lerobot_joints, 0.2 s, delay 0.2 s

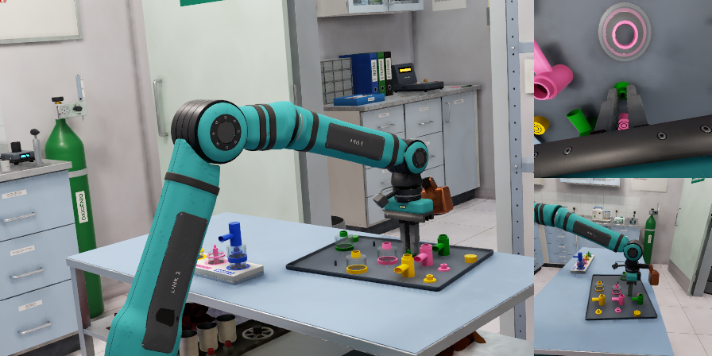R joints 13 20 88 0 71 -9, 824 -180 23, 0 0 -100, 8 100 0, 12. Camera -708 -1081 530, 74 65 -17, 64 -76 -8
{"j1.pos": 13.3, "j2.pos": 20.1, "j3.pos": 88.4, "j4.pos": 0.1, "j5.pos": 71.4, "j6.pos": -8.6, "grip.pos": 11}

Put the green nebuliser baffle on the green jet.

{"j1.pos": 9.3, "j2.pos": 16.8, "j3.pos": 88.9, "j4.pos": 0.1, "j5.pos": 74.3, "j6.pos": -4.6, "grip.pos": 8}
